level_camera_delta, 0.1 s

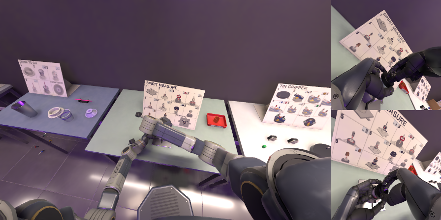R -18 611 358, -2 100 0, 61 1 80, 20, tips 14 29 125, 24 64 125, 6 64 125, -10 43 55, -22 42 50. L -20 634 357, 99 0 14, 14 0 -99, 27, tips 16 -18 124, 15 -75 126, 7 -45 62, -10 -43 56, -22 -42 50. Base. Head -9 50. Camera 730, 0 76 64, 100 0 0

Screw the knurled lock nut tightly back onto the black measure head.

R501500500500518499485t503518495i499492498m500492497r500499500l500500500 L500501500500500500485t500483497i502519496m500501501r500500500l500500500 B500500500 E500500
